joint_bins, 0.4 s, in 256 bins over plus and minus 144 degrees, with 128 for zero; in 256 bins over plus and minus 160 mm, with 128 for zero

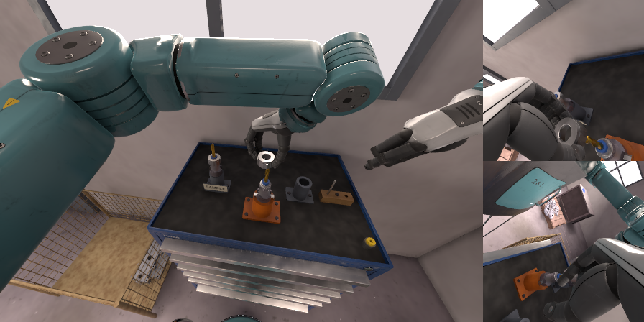R joints 68 66 -27 115 123 -91 -57, 367 -253 276, 31 15 -94, -28 96 6, 17, tips 15 25 125, 15 69 126, 7 43 74. L joints 115 -8 -90 84 84 -115 131, 427 -44 232, -1 0 -100, -70 -71 0, 35, tips 15 -20 124, 21 -70 126, 4 -70 126. Torso joints 376. Base. Camera 131 3 480, 75 3 -66, 4 -100 0

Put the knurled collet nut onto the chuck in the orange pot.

128 128 128 128 128 128 128 45 128 128 128 128 128 128 128 128 128 129 126 127 124 130 128 130 54 128 128 128 128 128 128 128 128 128 127 128 128 128
